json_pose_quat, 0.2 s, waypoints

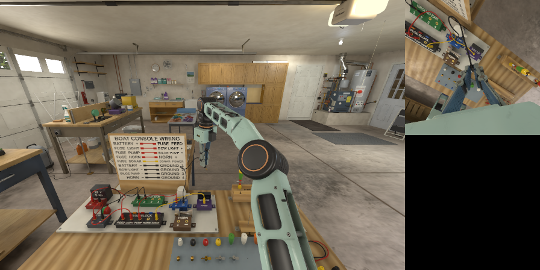R 642 132 311, 4 4 -100, 75 -66 1, 11. Base. Camera 13 136 681, 94 1 -34, 1 -100 0
{"arm": {"position": [0.642, 0.132, 0.311], "rotation": [0.008, -0.911, -0.411, -0.026], "gripper": 0.011}, "base": [0.000, 0.000, 0.000]}

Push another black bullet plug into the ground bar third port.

{"arm": {"position": [0.651, 0.180, 0.332], "rotation": [0.029, -0.930, -0.357, -0.083], "gripper": 0.000}}
